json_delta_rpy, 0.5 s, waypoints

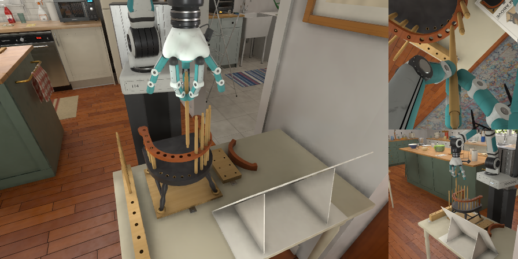R 529 119 438, 1 -1 -100, 100 -9 1, 3, tips 0 -9 145, 90 -29 145, 6 8 146, -5 8 146, -90 -29 145. Base. Camera 996 66 662, -81 12 -58, 15 99 0

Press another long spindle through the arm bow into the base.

{"arm": {"position": {"x": -2.1, "y": 3.4, "z": -7.0}, "rotation": {"roll": -0.1, "pitch": 0.1, "yaw": 0.9}, "grip": 0.10, "thumb": {"thumb_x": 0.0, "thumb_y": 25.0, "thumb_z": -19.1}, "index": {"index_x": -0.1, "index_y": 0.1, "index_z": 0.0}, "middle": {"middle_x": -14.1, "middle_y": -20.9, "middle_z": -18.0}, "ring": {"ring_x": 14.1, "ring_y": -21.9, "ring_z": -19.0}, "little": {"little_x": 1.2, "little_y": 0.5, "little_z": 0.6}}}
